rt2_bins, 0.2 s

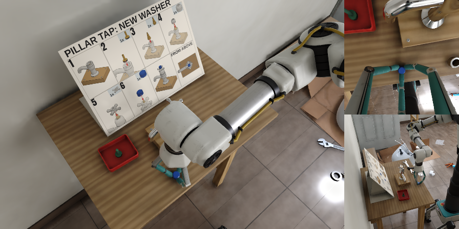R 400 0 852, 0 1 -100, -61 -79 0, 17, tips 0 -14 199, 12 7 199, -13 8 199. Base. Camera 177 175 1633, 43 -31 -85, -59 -81 0

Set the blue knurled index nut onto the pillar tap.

0 129 127 140 128 128 128 252 128 128 128 128 128 128 128 128 128 128 128 128
